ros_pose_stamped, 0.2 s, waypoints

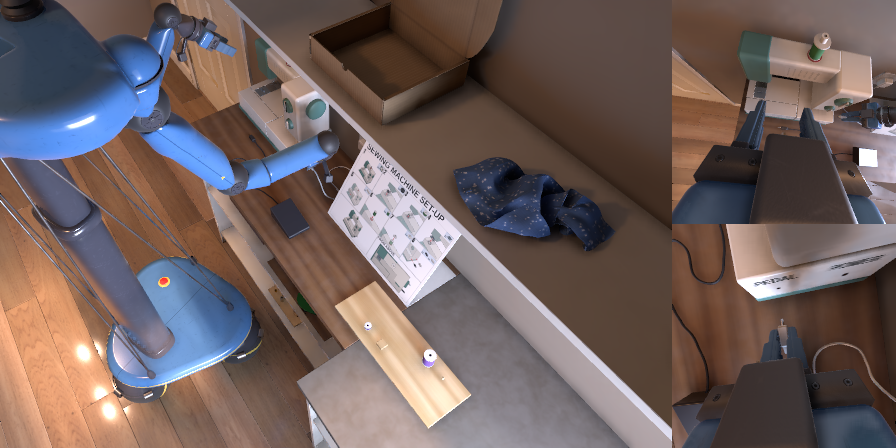R 554 -285 836, 18 47 -86, 94 -35 0, 13. L 575 41 1160, 66 -25 -71, -36 -93 0, 50. Base. Camera -403 -1063 2168, 48 34 -81, 57 -82 0
right_pose: {position: {x: 0.5543, y: -0.2851, z: 0.8361}, orientation: {x: -0.794, y: -0.549, z: -0.215, w: 0.147}}
right_gripper: {position: 0.0128}
left_pose: {position: {x: 0.5754, y: 0.0411, z: 1.1604}, orientation: {x: 0.909, y: -0.172, z: 0.375, w: 0.069}}
left_gripper: {position: 0.0500}
base: {forward: 0.0000, left: 0.0000, turn_left: 0.000}

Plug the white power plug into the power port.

right_pose: {position: {x: 0.5943, y: -0.2862, z: 0.8358}, orientation: {x: -0.796, y: -0.547, z: -0.215, w: 0.147}}
right_gripper: {position: 0.0002}
left_pose: {position: {x: 0.5764, y: 0.0406, z: 1.1600}, orientation: {x: 0.909, y: -0.172, z: 0.374, w: 0.069}}
base: {forward: 0.0000, left: -0.0001, turn_left: 0.000}
